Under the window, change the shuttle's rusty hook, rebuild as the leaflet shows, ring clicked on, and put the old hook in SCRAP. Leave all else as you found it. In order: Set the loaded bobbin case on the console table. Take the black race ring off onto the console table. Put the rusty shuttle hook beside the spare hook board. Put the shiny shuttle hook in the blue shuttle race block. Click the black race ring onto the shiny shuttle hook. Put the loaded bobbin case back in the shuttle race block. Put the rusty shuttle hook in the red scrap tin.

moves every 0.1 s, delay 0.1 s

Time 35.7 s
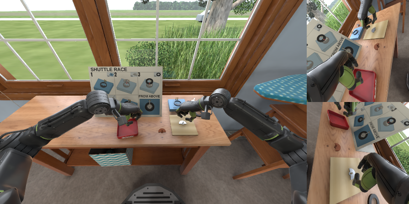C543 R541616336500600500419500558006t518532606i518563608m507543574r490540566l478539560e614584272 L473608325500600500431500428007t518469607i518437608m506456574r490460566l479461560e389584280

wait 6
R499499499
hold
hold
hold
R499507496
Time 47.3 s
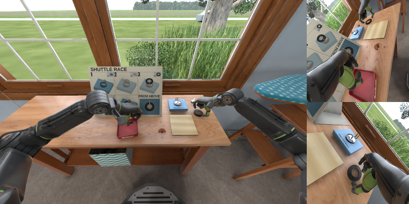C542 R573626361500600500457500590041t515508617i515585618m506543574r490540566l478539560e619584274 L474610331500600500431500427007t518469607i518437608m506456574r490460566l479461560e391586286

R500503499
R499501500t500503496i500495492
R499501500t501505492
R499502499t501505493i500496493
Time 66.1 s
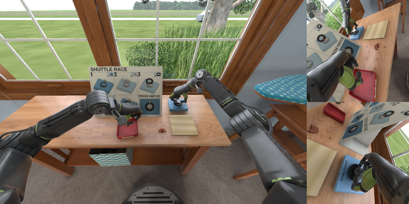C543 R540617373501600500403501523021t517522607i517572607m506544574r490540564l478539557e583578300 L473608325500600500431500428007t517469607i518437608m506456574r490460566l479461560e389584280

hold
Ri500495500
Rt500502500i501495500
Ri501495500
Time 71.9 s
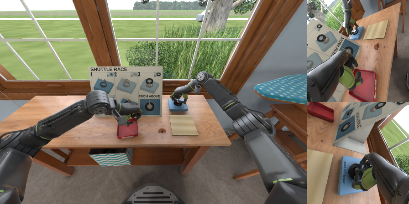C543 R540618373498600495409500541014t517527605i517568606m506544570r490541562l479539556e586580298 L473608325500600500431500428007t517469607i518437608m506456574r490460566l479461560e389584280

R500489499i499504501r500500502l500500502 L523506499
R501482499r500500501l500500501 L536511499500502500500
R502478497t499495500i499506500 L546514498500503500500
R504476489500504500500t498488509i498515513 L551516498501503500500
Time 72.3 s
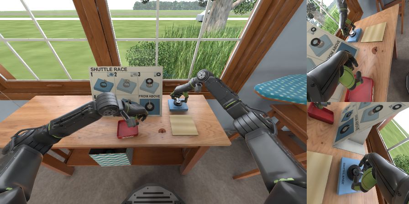C543 R540614373498600495409500541020t517523606i517572607m506544574r490540565l479539559e587578298 L483611325500600500430500429007t517469607i518437608m506456574r490460566l479461560e397587285

R508477480501509499500t499482516i498525518e528497485 L550515498501503500500
R513480472501513499500t498473515i500524513e536498478 L542512498500503500500
R514483467501514500500t501478507i501514503 L531509498
R514483466501515499500t500486500i501507499 L520506499501501500500
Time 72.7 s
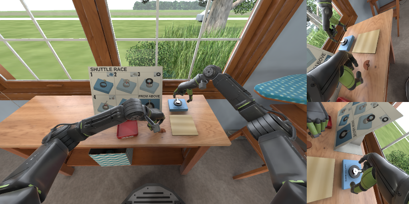C543 R544605365499600497414501552055t515502623i514599625m506544574r490540566l479539559e597576292 L503618324500600499426499433007t517469607i518437608m506456574r490460566l479461560e414592293

R513483466501515499500 L512503499
R513484466501515499500 L506501499
R513484467501514499500 L503501499
R512486472500512499500
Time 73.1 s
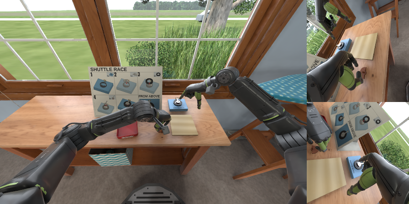C542 R551601356500600499428500570071t515488623i515605624m506544574r490540566l479539559e613578285 L511622330499600500426500433007t517469607i518437608m506456574r490460566l479461560e422596300

R509490479500509500500
R505493486500506500500 L499499500
R503495491500504499500
R501497495
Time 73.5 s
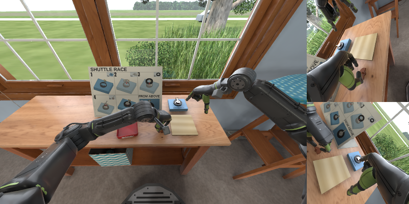C542 R556596347500600501440500580071t515488623i515605624m506544574r490540566l479539559e619575278 L512623330500600500426500433007t517469607i518437608m506456574r490460566l479461560e422596301

R500497497500501500500
hold
hold
hold
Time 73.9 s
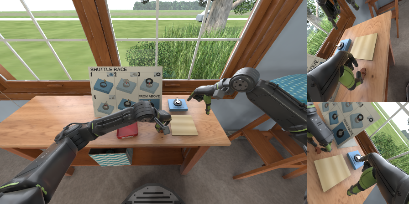C542 R556596346501600500441500581071t515488623i515605624m506544574r490540566l479539559e620574276 L512623330500600500426500433007t517469607i518437608m506456574r490460566l479461560e422596300

hold
hold
hold
hold
L498499499
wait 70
L497502498500499499500
L496507497500497499500
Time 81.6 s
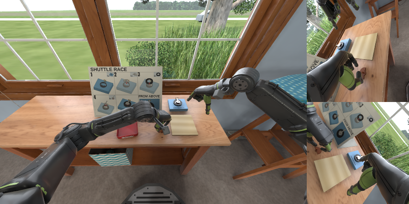C542 R556596346501600500441500581071t515488623i515605624m506544574r490540566l479539559e620574277 L511623330500600500426500433007t517469607i518437608m506456574r490460566l479461560e422596300

L497511498
L498512499
L499509500
L499506500
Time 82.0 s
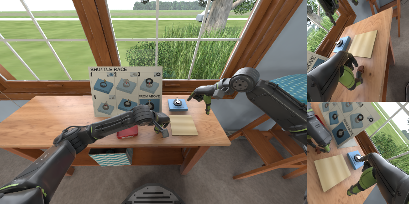C542 R556596346501600500441500581071t515488623i515605624m506544574r490540566l479539559e620574277 L511627330500600500428500431007t517469607i518437608m506456574r490460566l479461560e420599298

L499503499
L499501499
hold
Lt500495500i500505500
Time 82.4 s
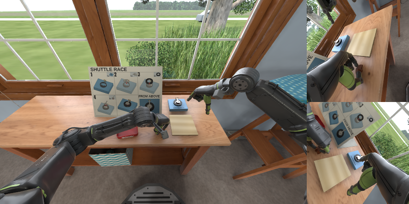C542 R556596346501600500441500581071t515488623i515605624m506544574r490540566l479539559e620574277 L510629330500600500428500431007t517469607i518437608m506456574r490460566l479461560e420600298

hold
Li500505500
Li501505500
Li501505500
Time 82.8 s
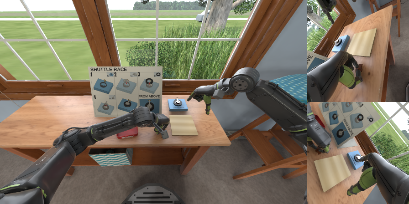C542 R556596346501600500441500581071t515488623i515605624m506544574r490540566l479539559e620574277 L510629330500600500428500431000t518464607i518442608m506456574r490460566l479461560e420600298

Lt500499500i501505500
Lt500501499i500502499
Lt500499498i500502498m500500497r500500498l500500498
Li500501498r500500497
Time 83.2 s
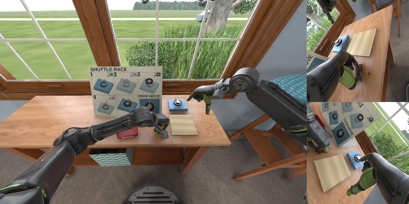C542 R556596346501600500441500581071t515488623i515605624m506544574r490540566l479539559e620574277 L510629330500600500428500431000t517465607i519446608m506456574r490460566l479461560e420600298

Lt500497499i500503499m500500497l500500497
Lm500500497r500500497
Lm500500497l500500498
Lr500499498l500499498
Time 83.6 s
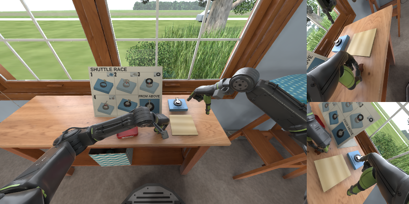C542 R556596346501600500441500581071t515488623i515605624m506544574r490540566l479539559e620574277 L510629330500600500428500431000t517463606i519449607m506456570r490460562l479461557e420600298

Lt500499500
Li500501500
Lt500498500
L499498499
L499493499i500502499
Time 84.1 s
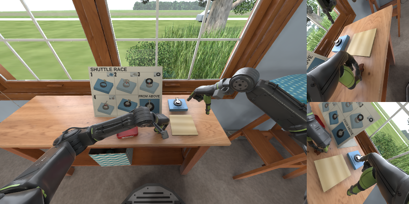C542 R556596346501600500441500581071t515488623i515605624m506544574r490540566l479539559e620574277 L510629330500600500428500431000t517461606i519450607m506456568r490459561l478460555e420600298

L499488499
L499482499t500498499
L495478500m500500499r499500499
L483475501t501497499i501503499l500500499
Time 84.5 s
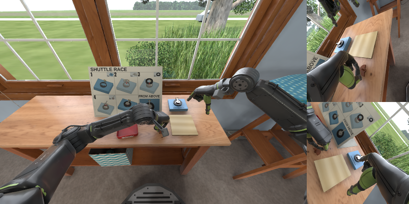C542 R556596346501600500441500581071t515488623i515605624m506544574r490540566l479539559e620574277 L510623330500600500428500431000t517461606i519450607m506456568r490459561l478460555e420598299

L469478503i501503498m500499498r500499498l500500498
L456486504500501500500t501496498i501504498m500499498r500499498l500499498e462487489
L449493505i500503498m500500497r500499497l501499498e455488481
L448496505500501500500t501498499i500501499m500500499r500500499l501500500
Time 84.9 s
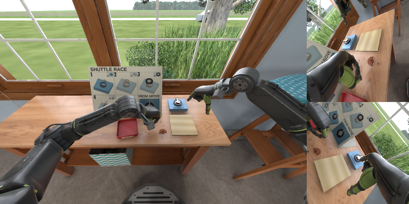C542 R556596346500600500441500581071t515488623i515605624m506544574r490540566l479539559e620574277 L495616331500600500427500431000t517461606i520450607m506455566r490458558l478459553e410593297

L464498503m500500501r500500501
L487499501t500499499m500500502l500501502
Lm500500502r500500502
hold
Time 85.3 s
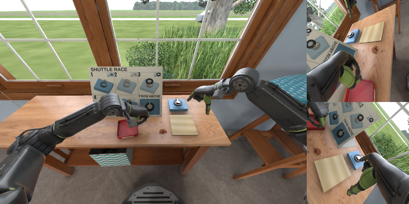C543 R555593340501600500442500581071t515488623i515605624m506544574r490540566l479539559e619572271 L482613327500600500426501432000t517461606i520449607m506456566r490458559l479460554e396588285

Lm500500501
L499499499
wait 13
Lt501498499i500502499
hold
hold
hold
Li500501499
hold
hold
hold
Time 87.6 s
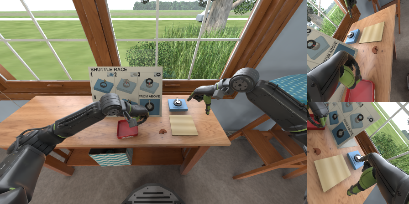C542 R557596346501600500441500581071t515488623i515605624m506544574r490540566l479539559e620574276 L483616333500600500427500432000t518461606i519449607m507456568r490458560l478460554e398590290

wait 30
L509500498500498500500
L519502496500497500500t500500499i500499500m500500502r500501501l501500501
L531503494500495500500t500504501i499493501r500500502l501501502
L538504493500493500500t500507503i499490501m500499504r500499503l500501504
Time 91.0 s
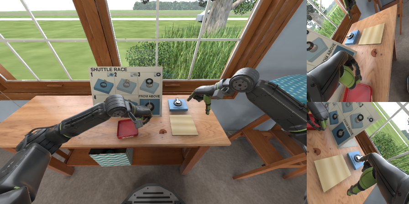C543 R555593340501600500442500581071t515488623i515605624m506544574r490540566l479539559e619572270 L488614326500600500429500430000t517461605i519448607m507456569r490459561l479460555e400589287

L542505492501492500500t500507501i499491500m500500502r500499503l500501504
L541506492501492500500t500504500m500500502r500500502l500500502
L533506493500494500500m500500502l500500501
L523507495500496500500r500501501
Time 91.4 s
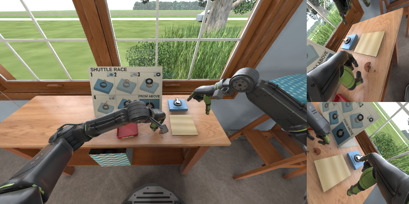C542 R556596346501600500441500581071t515488623i515605624m506544574r490540566l479539559e620574276 L507619329500600500437500422006t517468607i518438607m507456572r490458564l479461559e418596299

L512507497m500500502
L504507499500499500500m500501501r500501501
L500504500r500501501
L499502499
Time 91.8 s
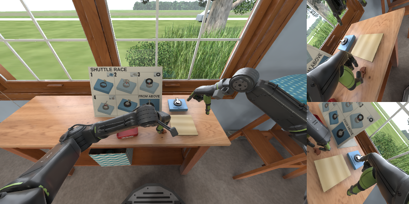C542 R556596346501600500441500581071t515488623i515605624m506544574r490540566l479539559e620574277 L512623328500600500440500420006t518468607i518438607m507456574r490459565l478461559e425598300

hold
hold
hold
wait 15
L499508499501503499500
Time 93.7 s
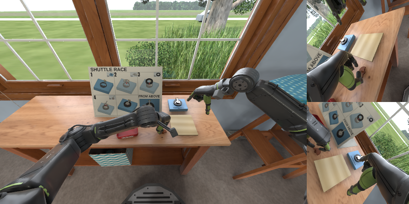C542 R556596346501600500441500581071t515488623i515605624m506544574r490540566l479539559e620574276 L512623328500600500440500420006t518468607i518438607m507456574r490460566l478461559e425599300

L499516499501505499500
L498515500500504500500
L499508500500503500500
L500504499
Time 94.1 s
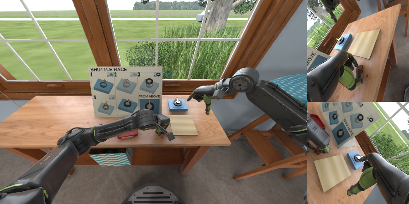C542 R556596346501600500441500581071t515488623i515605624m506544574r490540566l479539559e620574277 L512629328500600500436500423006t518468607i518438607m507456574r490460566l478461559e423601298

L499502499
hold
hold
Lt500495500i500504501
hold
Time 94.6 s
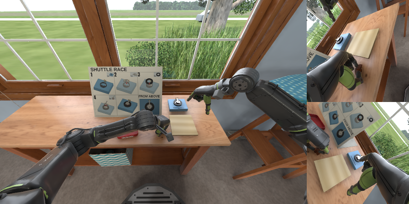C542 R556596346501600500441500581071t515488623i515605624m506544574r490540566l479539559e620574276 L512630328500600500435500424006t518468607i518438607m507456574r490460566l478461559e422601297

Li500505500
Li501506500
Lt500499500i501505500
Lt500499500i501505500
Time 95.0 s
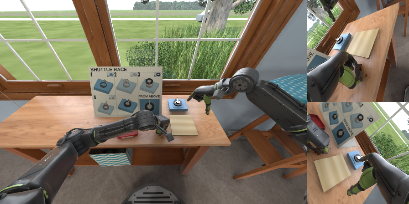C542 R556596346501600500441500581071t515488623i515605624m506544574r490540566l479539559e620574276 L512630328500600500435500424000t518464607i518444608m507456574r490460566l478461559e422601297

Lt500501499i500502499
Lt500498497i500503497m500500498r500500498l501500499
Lt501497497i501503497m500500497r500500497l501499497
Lt501495498i501504498m500500497
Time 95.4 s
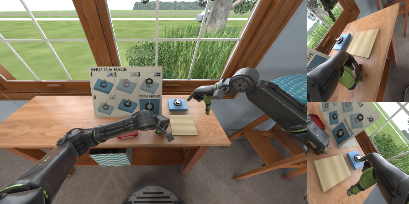C542 R556596346501600500441500581071t515488623i515605624m506544574r490540566l479539559e620574276 L512630328500600500435500424000t517465606i519447608m507456573r490460565l479461559e422601297

Lm500500497r500500497l501500497
Lm500500497r500500497l500500498
Lm500500497l500500498
Li500504498m500500497r500500497l500500498
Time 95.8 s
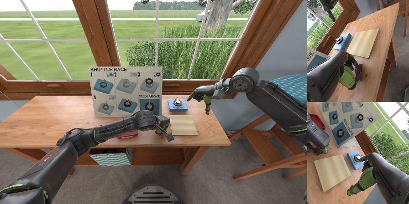C542 R556596346501600500441500581071t515488623i515605624m506544574r490540566l479539559e620574276 L512630328500600500435500424000t518463606i519447608m507456569r490460561l479460555e422601297

hold
Lm500500497r500499497l500499498
hold
hold
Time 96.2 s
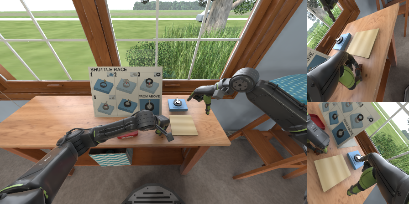C542 R556596346501600500441500581071t515488623i515605624m506544574r490540566l479539559e620574276 L512630328500600500435500424000t518463606i519447608m507456565r491459558l479460552e422601297

L500495499i501504498m500499498r499499499l500499499
L499489499
L499482499
L497479500500501500500r500498499e499488507
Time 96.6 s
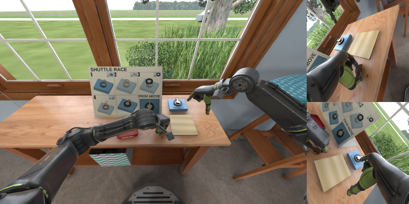C542 R556596346501600500441500581071t515488623i515605624m506544574r490540566l479539559e620574276 L512627328500600500435500424000t518463606i519447608m507455563r490458557l478458551e423600298

L486476501e488485505
L472476503500502500500
L459483505500503500500
L450492506500504500500
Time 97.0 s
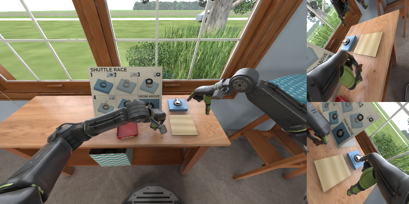C542 R556596346500600500441500581071t515488623i515605624m506544574r490540566l479539559e620574276 L503617329500600501433501426000t518463606i519447608m507455563r490457556l478458551e417595300

L447496506500504500500
L447496506499504500500
L448496506499504500500
L448496506500503500500
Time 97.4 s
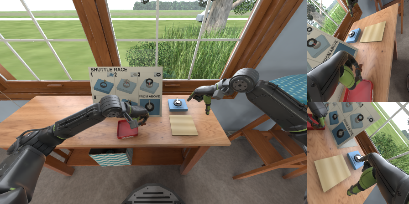C543 R555594340501600500442500581071t515488623i515605624m506544574r490540566l479539559e619572270 L479613326500600500428500430000t518463606i519447608m507455563r490457556l478458551e396588284

L456498505500503500500
L467501504
L481504503500501500500
L492506501
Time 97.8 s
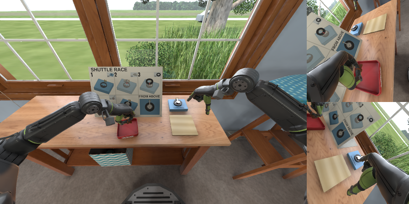C543 R555594340501600500442500581071t515488623i515605624m506544574r490540566l479539559e619572270 L462613329501600500426501433000t518463606i519447608m507455563r490457556l478458551e383583273

L498505500
L500503499
L500501499
L500500499
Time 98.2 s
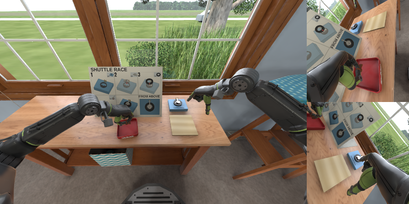C543 R555594340501600500442500581071t515488623i515605624m506544574r490540566l479539559e619572270 L461615329501600501426501433000t518463606i519447608m507455563r490457556l478458551e382584271

hold
hold
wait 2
L500507497
L500516495
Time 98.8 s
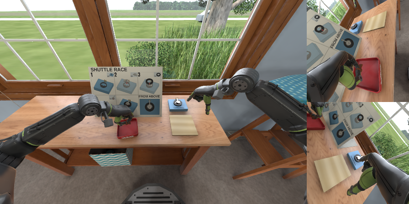C543 R555594340501600500442500581071t515488623i515605624m506544574r490540566l479539559e619572270 L461616329500600501426501433000t518463606i519447608m507455563r490457556l478458551e382584271

L499519496
L499518498
L500514499
L500508499
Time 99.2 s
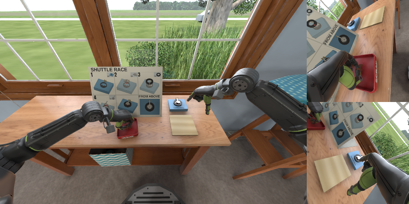C543 R555594340501600500442500581071t515488623i515605624m506544574r490540566l479539559e619572270 L461625328500600500426500433000t518463606i519447608m507455563r490457556l478458551e382587269

L500503499
L500502499
hold
Lt500497499i500503498
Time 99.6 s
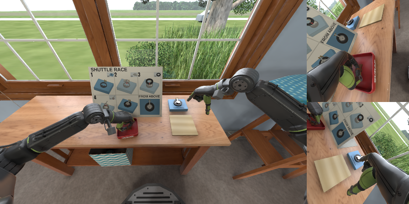C543 R555594340501600500442500581071t515488623i515605624m506544574r490540566l479539559e619572270 L461627328500600500426501433000t518463606i519447608m507455563r490457556l478458551e382588268

L500499500t500499500i500501500
Lt500501500i500499500
Lt500503500i500497500
Lt500505500i500495499
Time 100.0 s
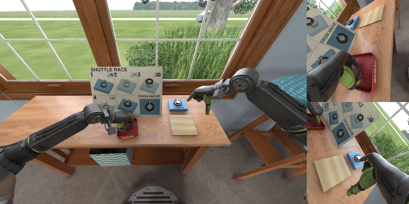C543 R555594340501600500442500581071t515488623i515605624m506544574r490540566l479539559e619572270 L461627328500600500426501433000t518465606i519446608m507455563r490457556l478458551e382588268

Lt500506501i499492500m500501505r500502503l500501501
Lt500501500i499494500m500502507r500501503l501502505
Li499497500m500502507r500502506l500501504
Lm499500506r500501504l500501503
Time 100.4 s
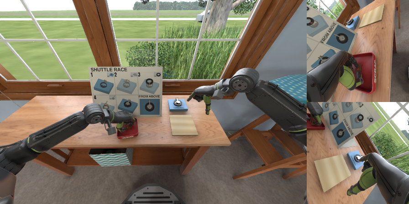C543 R555594340501600500442500581071t515488623i515605624m506544574r490540566l479539559e619572270 L461627328500600500426501433006t518469606i518438608m507457568r490458559l479460554e382588268

Lm499499504l500500502
Lm500500502r500500502
Lm500499502r500500502l501500502
Lr500500502
Lr500500502l500500502
L500498499r500500502
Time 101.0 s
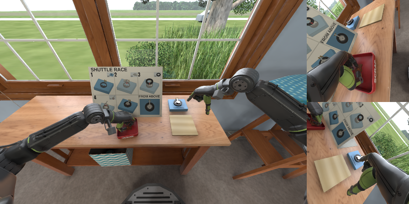C543 R555594340501600500442500581071t515488623i515605624m506544574r490540566l479539559e619572270 L461627328500600500426501433005t518468606i518438608m506456574r490459564l479460558e382588268

L500494499
L499489499r500501501
L499483499l501501501
L500478498t499506500i499494500
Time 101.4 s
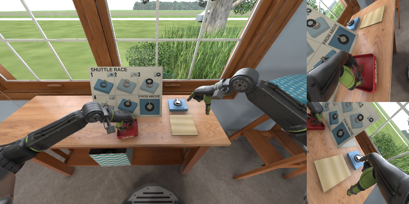C543 R555594340501600500442500581071t515488623i515605624m506544574r490540566l479539559e619572270 L461623328500600501426501433005t518468606i518438608m506456574r490460566l478460559e382587268

L500469494t499517503i498482501
L500463487t498519511i497475514
L499465477t499524517i498468517
L500471468t500528513i500476511
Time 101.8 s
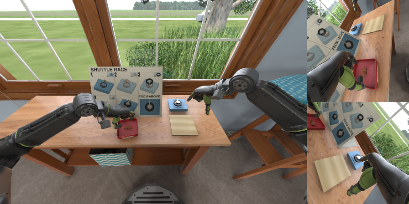C543 R555594340501600500442500581071t515488623i515605624m506544574r490540566l479539559e619572270 L461610324501600501426501433035t516485614i515415619m506456574r490460566l479461560e380582270

L500479470t501522505e490486493
L500485476t499511500i500496499
L500490484t499505499i500498499
L500493490
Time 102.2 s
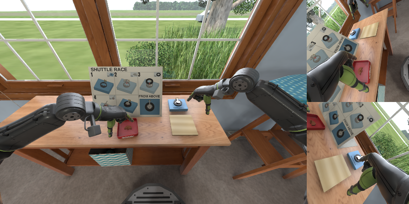C542 R558590345501600500442500581071t515488623i515605624m506544574r490540566l479539559e621569276 L463598318500600501426501433070t516511624i515396624m506456574r490460566l479461560e379573274

L500496494
L500497497
L500498498
hold
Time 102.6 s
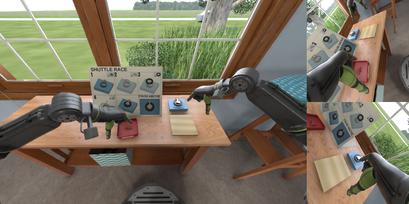C542 R558590345501600500442500581071t515488623i515605624m506544574r490540566l479539559e621569275 L463597316501600501425501433070t515512623i515399625m506456574r490460566l479461560e378572273

hold
hold
hold
hold
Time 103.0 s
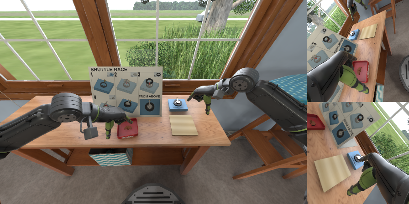C542 R558590345501600500442500581071t515488623i515605624m506544574r490540566l479539559e621569276 L463597316501600501425501433070t515512623i515399625m506456574r490460566l479461560e378572273

hold
hold
hold
